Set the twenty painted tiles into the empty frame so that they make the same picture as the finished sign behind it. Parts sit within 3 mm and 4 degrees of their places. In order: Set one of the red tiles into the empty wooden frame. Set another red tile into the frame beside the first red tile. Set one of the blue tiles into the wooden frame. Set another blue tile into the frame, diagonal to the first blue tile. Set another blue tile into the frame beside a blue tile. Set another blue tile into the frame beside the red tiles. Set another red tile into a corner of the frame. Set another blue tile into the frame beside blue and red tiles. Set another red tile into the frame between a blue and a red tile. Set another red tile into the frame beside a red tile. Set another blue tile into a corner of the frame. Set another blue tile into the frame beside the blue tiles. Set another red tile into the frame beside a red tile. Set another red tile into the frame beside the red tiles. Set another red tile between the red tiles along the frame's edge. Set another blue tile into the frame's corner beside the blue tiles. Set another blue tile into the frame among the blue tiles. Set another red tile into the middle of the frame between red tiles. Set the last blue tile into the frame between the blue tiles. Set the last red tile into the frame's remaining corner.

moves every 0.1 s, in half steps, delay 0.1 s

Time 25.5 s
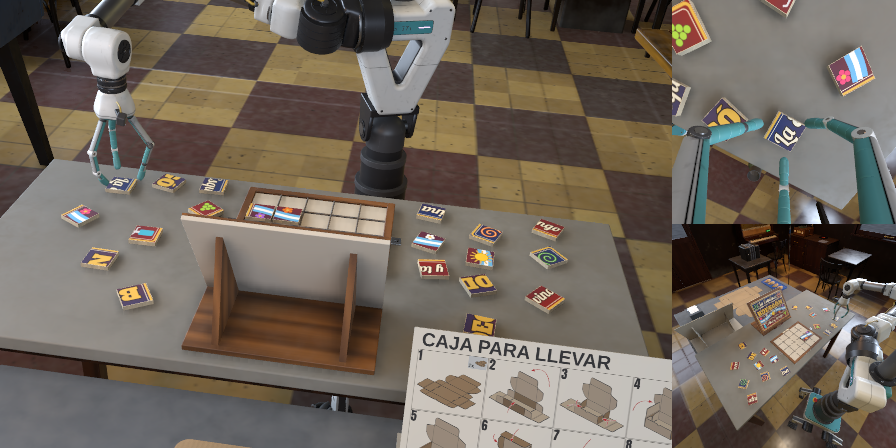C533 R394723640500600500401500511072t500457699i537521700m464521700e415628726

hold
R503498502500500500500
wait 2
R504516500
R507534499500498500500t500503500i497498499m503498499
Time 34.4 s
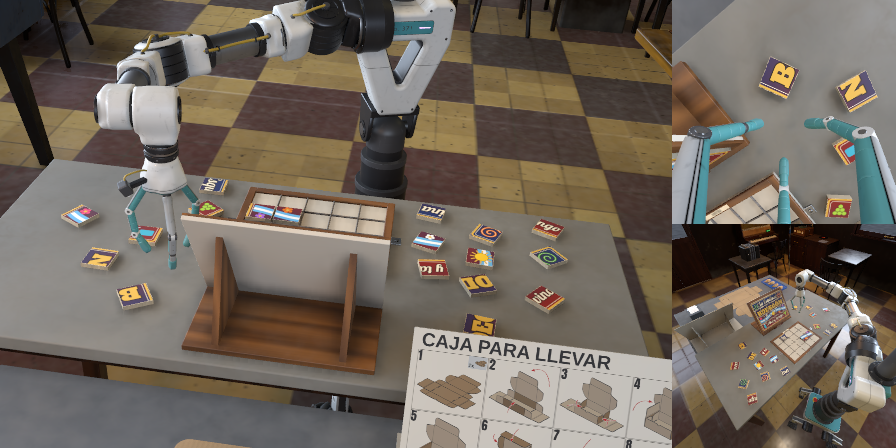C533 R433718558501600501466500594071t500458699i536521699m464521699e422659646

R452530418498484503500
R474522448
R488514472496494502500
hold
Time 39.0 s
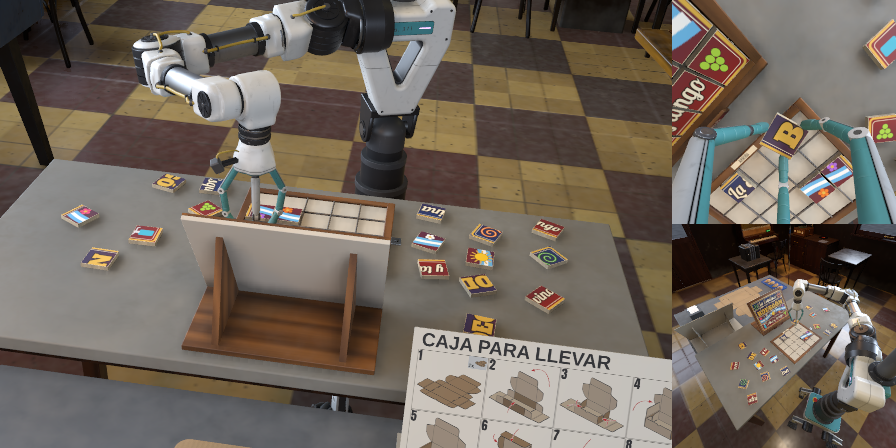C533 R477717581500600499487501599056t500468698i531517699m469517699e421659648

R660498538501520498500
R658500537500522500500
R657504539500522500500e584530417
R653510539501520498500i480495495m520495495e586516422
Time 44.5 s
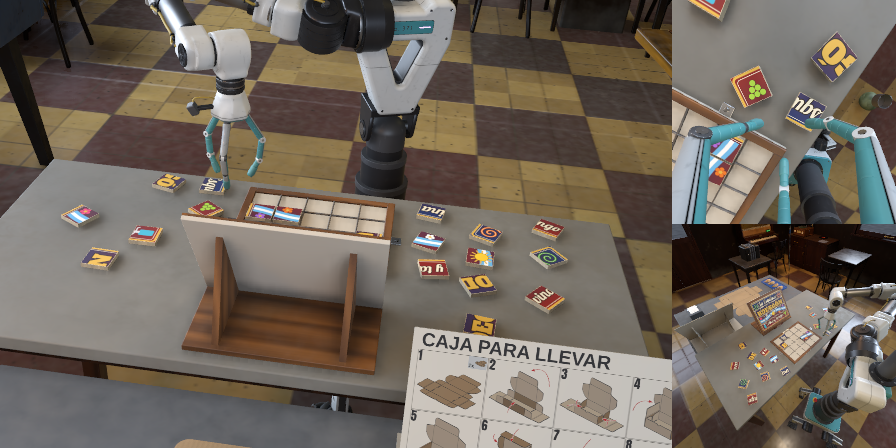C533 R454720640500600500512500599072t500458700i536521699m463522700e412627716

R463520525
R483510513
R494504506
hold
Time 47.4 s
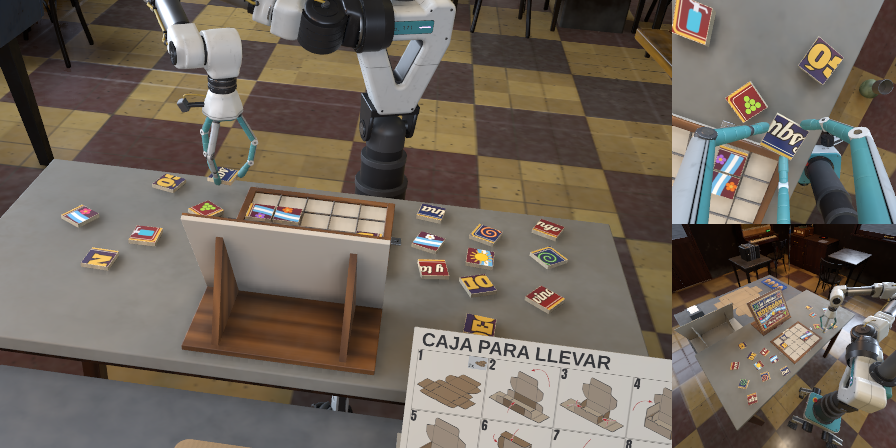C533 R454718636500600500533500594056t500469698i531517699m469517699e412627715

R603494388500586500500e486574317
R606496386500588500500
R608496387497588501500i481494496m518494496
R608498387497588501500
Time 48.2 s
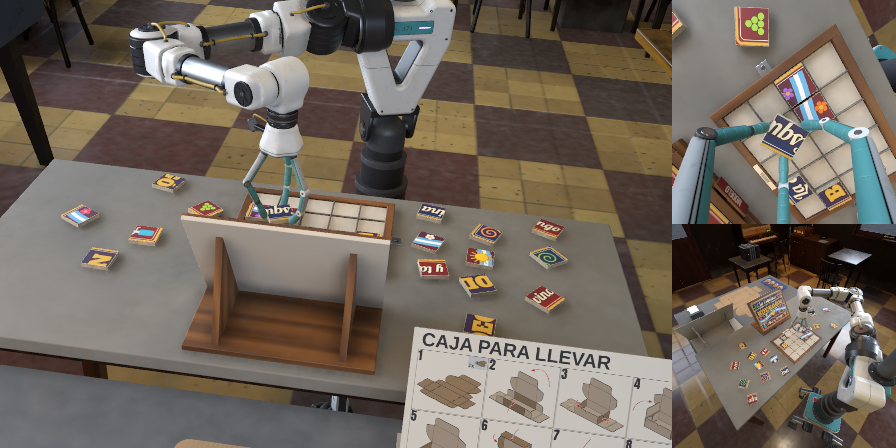C533 R488718597500600500597500525056t500469698i531517699m469517699e417654655

R577522422500564500500
R554520446497544501500t500507499i481494496m519494496
R533512470497526501500
R516506488
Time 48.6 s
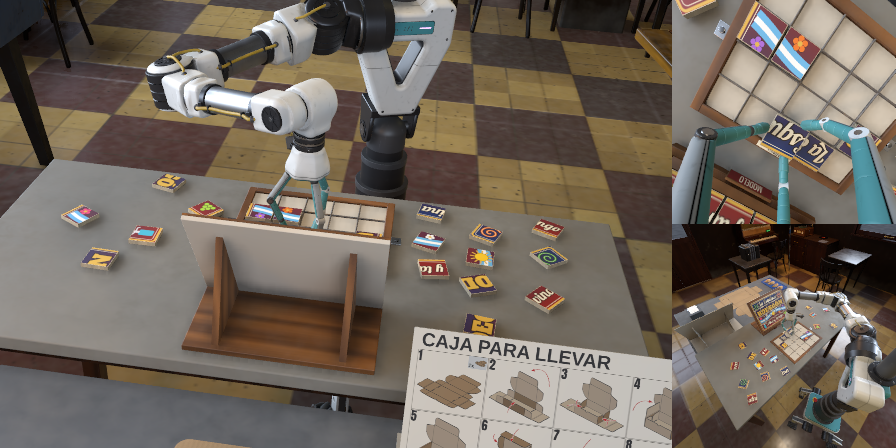C533 R500722584500600501600500491056t500469698i531517699m469517699e429664637

R506500497
R502498501498502499500
hold
hold
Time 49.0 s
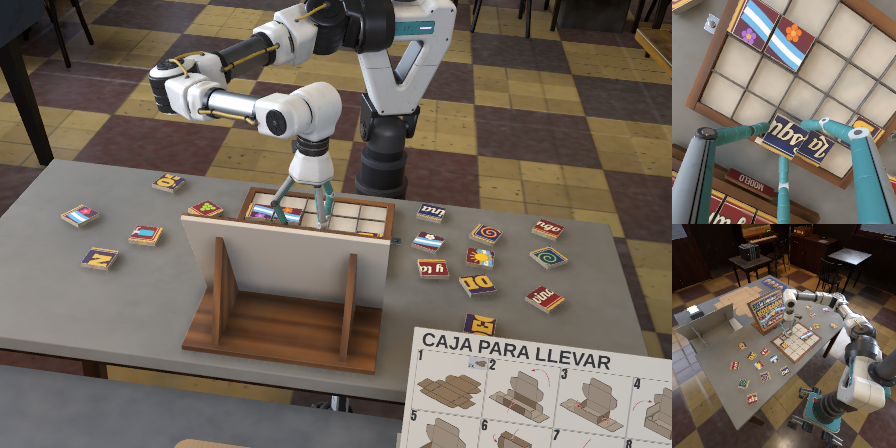C533 R501722583500600500599500488056t500469698i531517699m469518699e431665635

hold
R501512503i480494496m520495496
R499524502t500505499i485495497m515496497
R498526503t500502499i495498499m505498499
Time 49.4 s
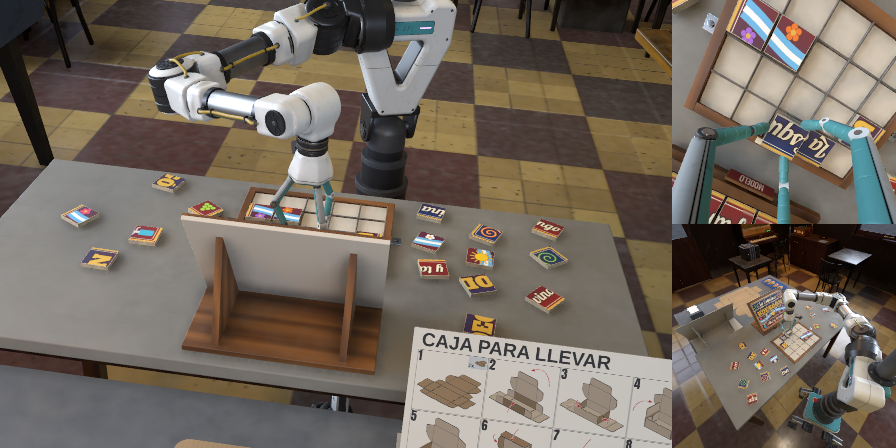C533 R501723583500600500599500488056t500469698i531517699m469518699e431665636

R499516502t500499500i501500500m499500500
R501506503t500498500i501501500m499500500
Rt500498500i501501500m499501500
Rt500497500i501501500m498501500
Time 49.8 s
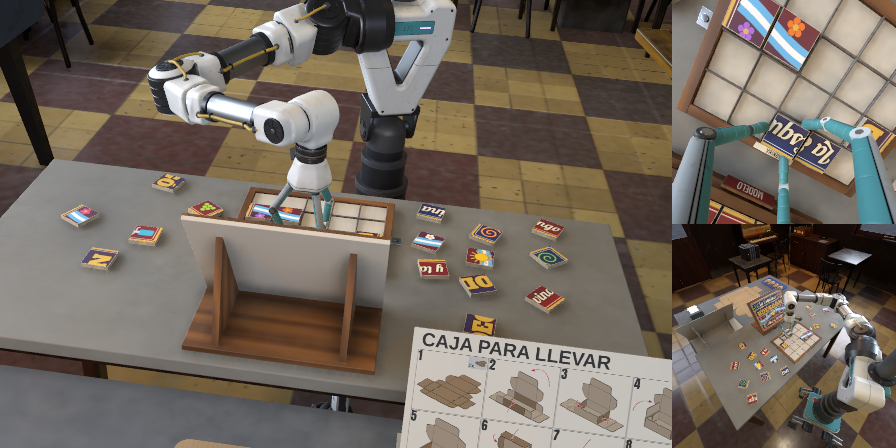C533 R500726583500600500599500488059t500468698i533518699m467518699e430666636

Rt500493500i504503500m495503500
Rt500492501
Ri502502500
Rt500497501m498501501
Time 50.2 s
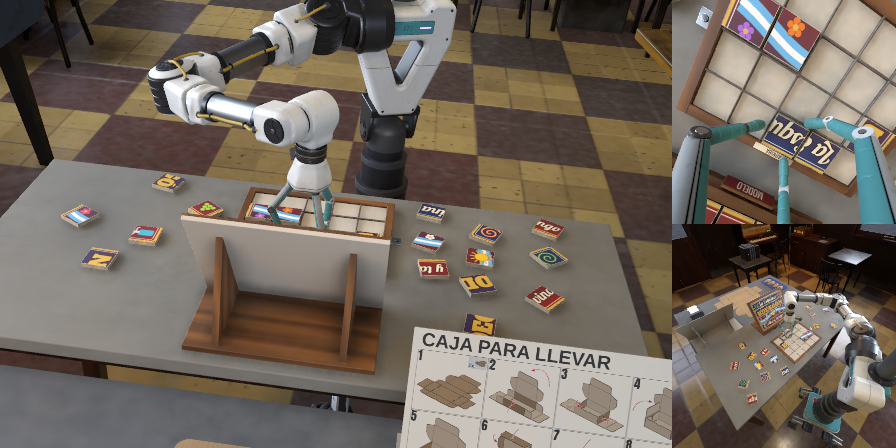C533 R500727583500600500599500488071t500460699i537521699m463521699e430666636

hold
R501492503e496490502
R499482502m499501500
R485470498i500500501
R463460497m501500500
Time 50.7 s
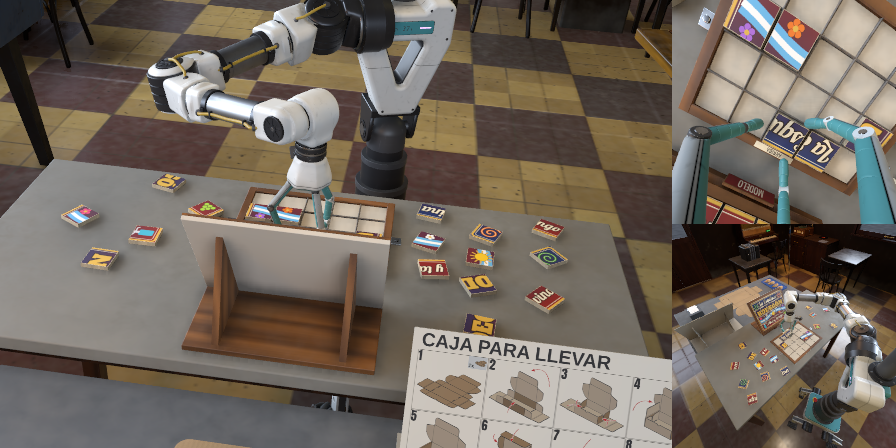C533 R500725583500600500599500488073t500458700i537521699m462522700e430665636

R432456494m502499500
R400458489
R374468486
R360478483500502500500
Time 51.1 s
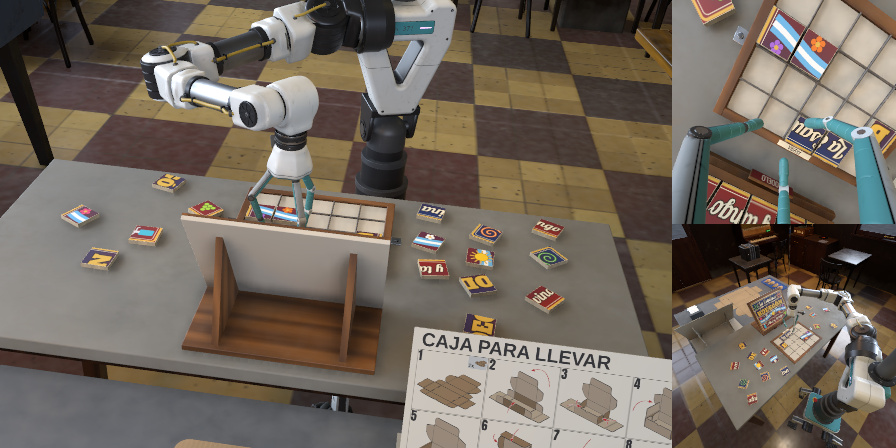C533 R488719581500600500599500488072t500458700i537521700m463521700e426661641

R353488483
R350492481
R350496481499502502500
R350496481
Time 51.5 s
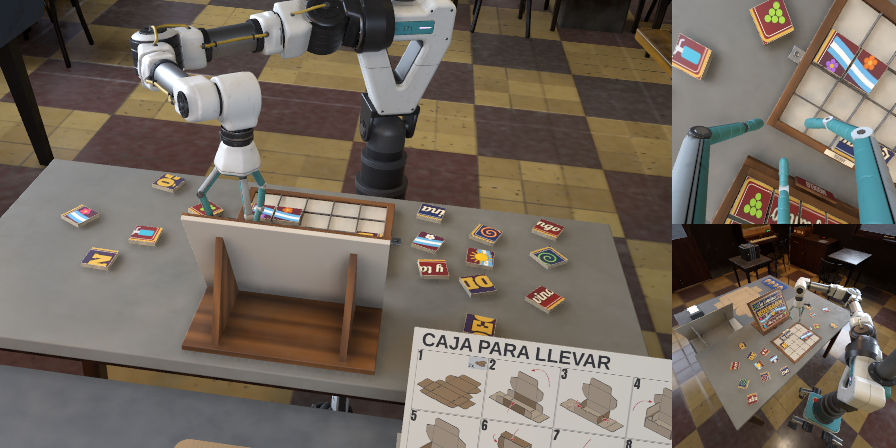C533 R463717578501600500599499487072t500458700i537521700m463521700e418655653

R350496481499502502500
R350496481
R351498482499502502500
R351500482
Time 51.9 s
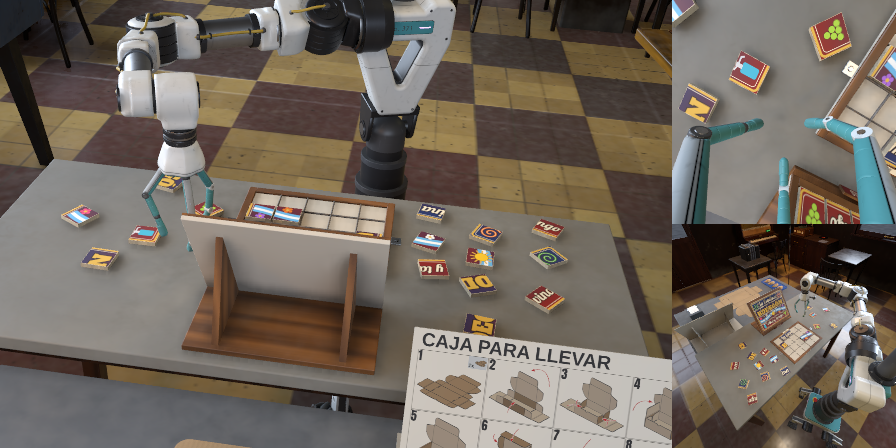C533 R438717574501600500599499486072t500458700i537521700m463521700e414651660

R353508483499502502500
R356516483
R371526484
R394530488
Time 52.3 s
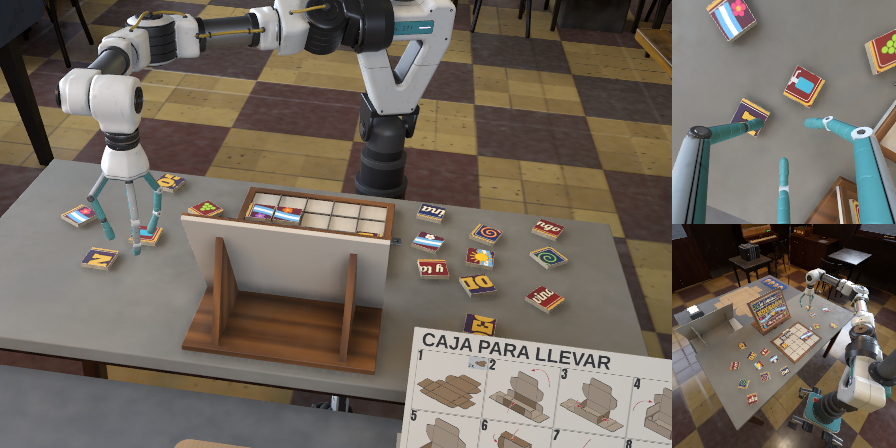C533 R413719571501600500599499485072t500458700i537521700m463521700e414651661

R426528493
R457518499
R481508501
R495502502
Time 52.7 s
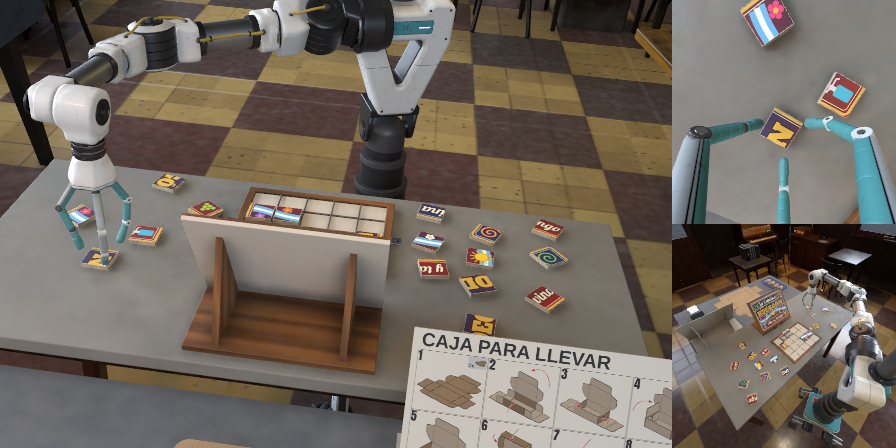C533 R401724569501600500599499485072t500458700i537521700m463521700e415653659

hold
hold
hold
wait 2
R502496504500502500500
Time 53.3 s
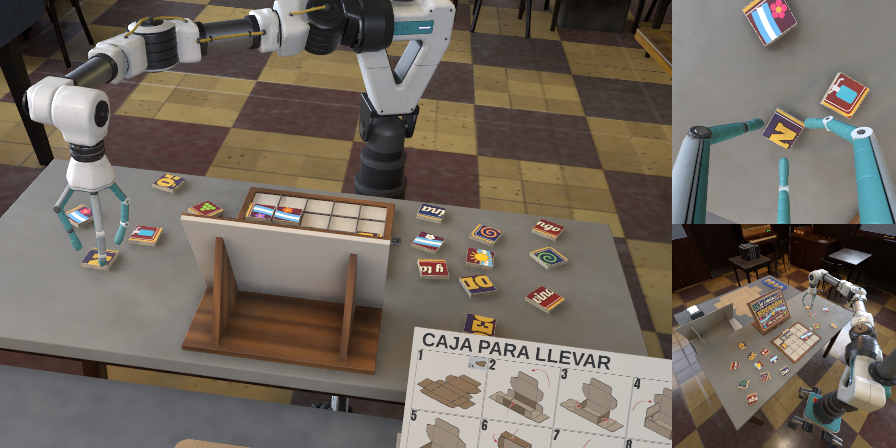C533 R401724569500600500599500485072t500458700i537521700m463521700e415653659

hold
hold
hold
R502516505
R502532508t500503500i497498500m503499500
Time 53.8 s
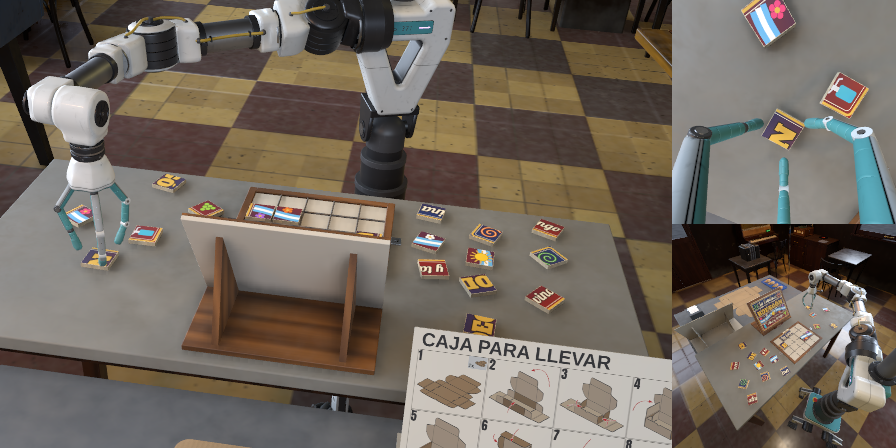C533 R401724569500600500599500484072t500458700i537521700m463521700e415653659

R502536508t500508500i492496500m507496500
R502526505t500501500i498499500m502499500
Rt500506499i492496498m508495499
Rt500509498i487493497m513493497
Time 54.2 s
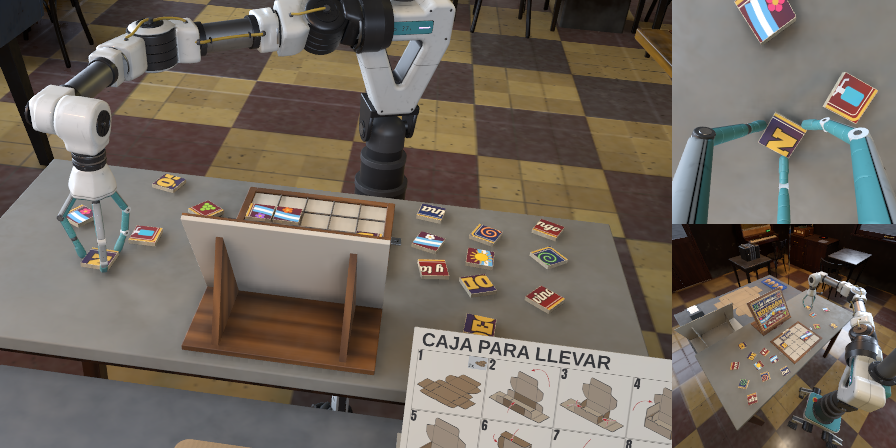C533 R401729570500600500599500484062t500463700i533519700m467519700e415653659

R501502503t500514497i482490496m519490496
Ri482490496
hold
Ri482491496
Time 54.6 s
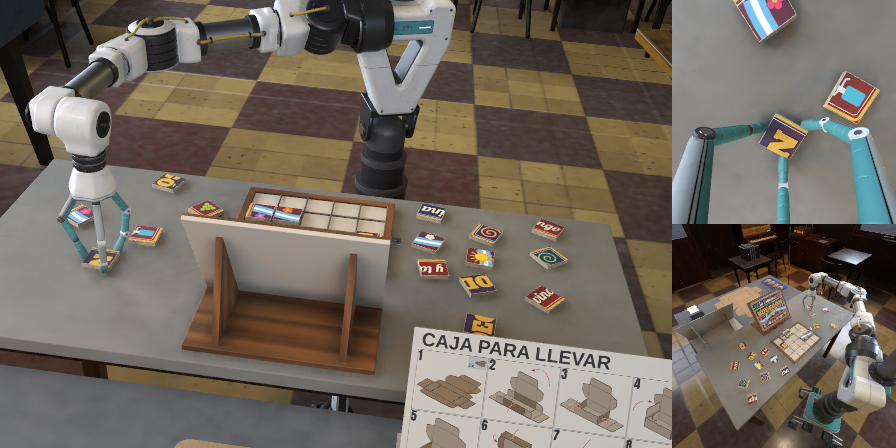C533 R401730570500600500599500484057t500467698i531517699m469517699e415653659

R501492503m518492496
R501478503t500508499
R506458506500498500500
R516442509499492502500
R536436518499478502500
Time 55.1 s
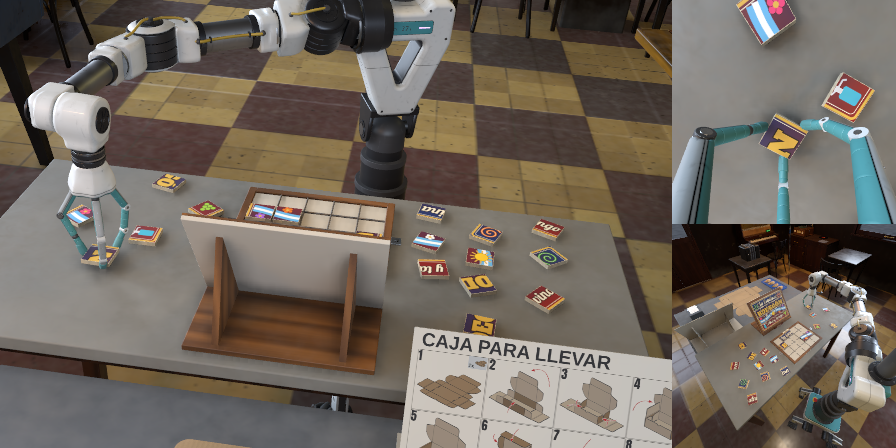C533 R401726570500600500599500485057t500467698i531517699m469517699e415653659

R563440531500460500500t500509498i481493496m518493496
R593452543500442500500
R615470554500428500500
R629484560500420500500e485478538
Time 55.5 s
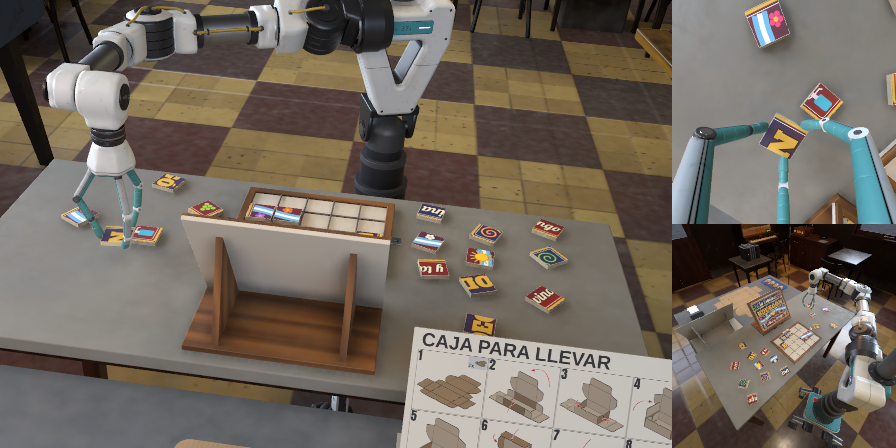C533 R411718575500600499600501508057t500468698i531517699m468517699e413649664

R636494561503416499500
R637496562503414499500
R636498564501414498500i480493496m519493496
R638498565501412498500
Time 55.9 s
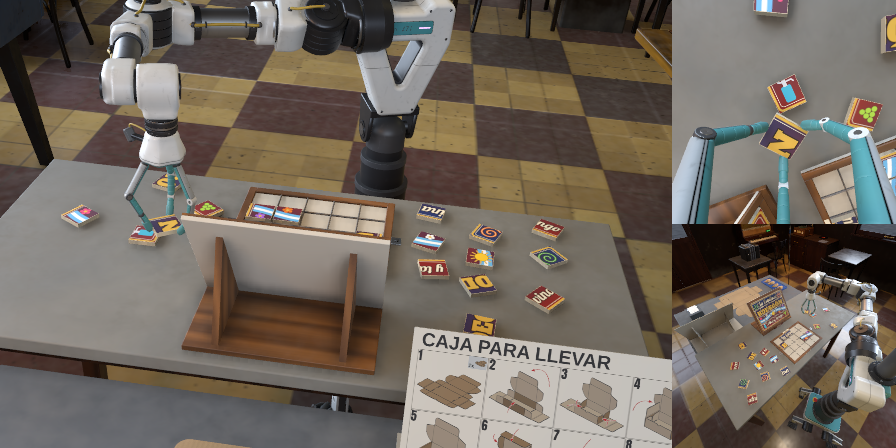C533 R433717584499600500584501554057t500468698i531517699m468517699e411645671

R638500565501412498500
R636504564501414498500t500508499m520494496
R633512562503416499500
R618518556503426499500
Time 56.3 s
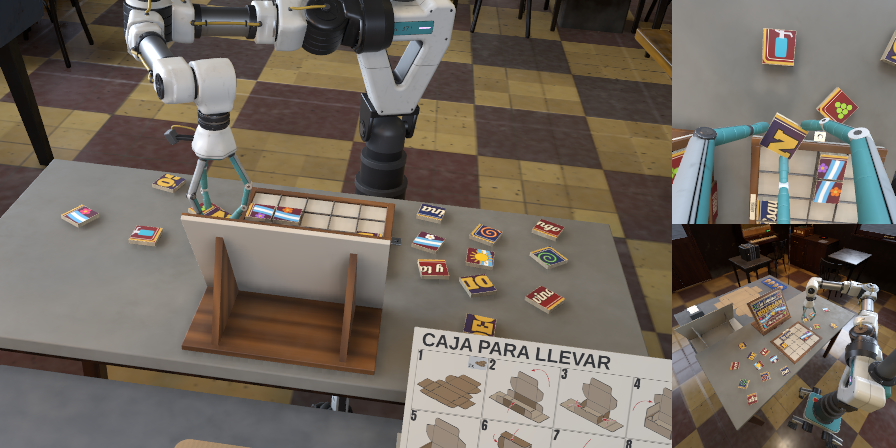C533 R456718594499600499548501588057t500468698i531518699m469518699e411644672

R599522545501438498500
R569520532501456498500
R541514521501474498500
hold
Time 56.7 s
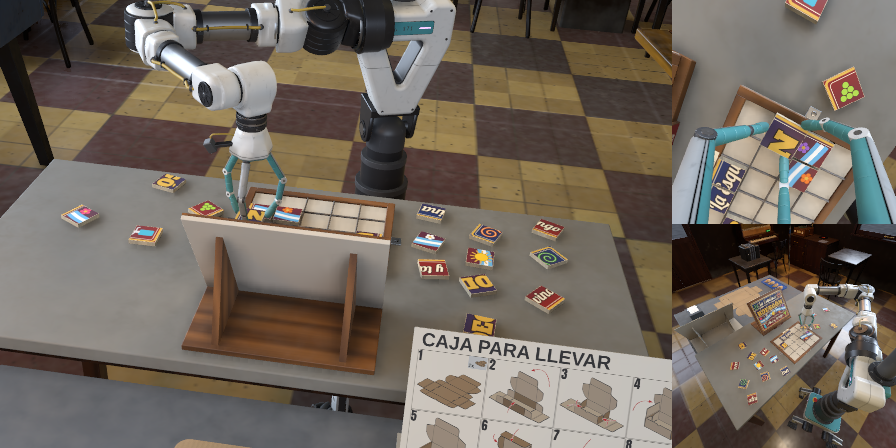C533 R471721601499600500516500599057t500468698i531518699m469518699e412647668

R509502505
Rt500507498i479494495
hold
hold
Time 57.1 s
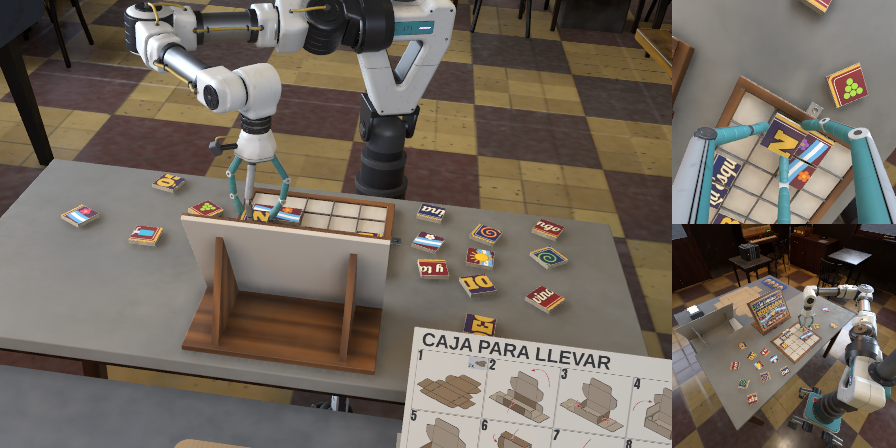C533 R473722602500600500512500599057t500468698i531518699m469518699e412648667

Rt500506499m520494495
hold
R502504501
R500518500
R500524500t500503499i490497498m510497498
R500520500t500501500i500500501m500500501
